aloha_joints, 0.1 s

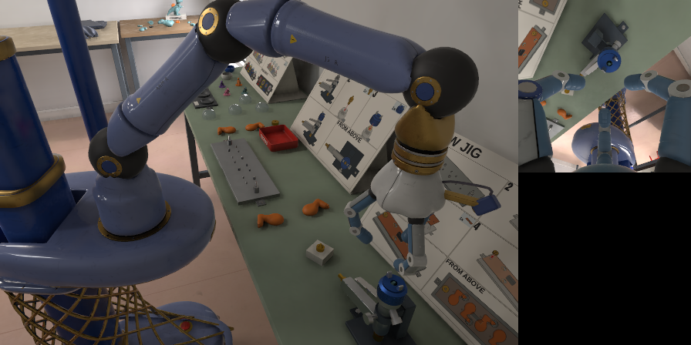R joints -2 40 -46 68 28 84 103, 554 -213 217, -1 1 -100, -80 -60 1, 54, tips 0 -35 137, 31 18 136, -30 18 137. Torso joints 476. Base. Camera 391 -610 605, -6 83 -55, 100 7 -1
[-0.036, 0.705, -0.810, 1.182, 0.490, 1.461, 1.798, 0.38, 0.000, -0.035, 0.137, 0.031, 0.018, 0.136, -0.030, 0.018, 0.137, 0.476, 0.000, 0.000, 0.000]

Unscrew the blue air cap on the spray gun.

[-0.039, 0.777, -0.862, 1.173, 0.569, 1.431, 2.138, 0.39, 0.000, -0.035, 0.137, 0.031, 0.018, 0.137, -0.031, 0.018, 0.137, 0.476, 0.000, 0.000, 0.000]
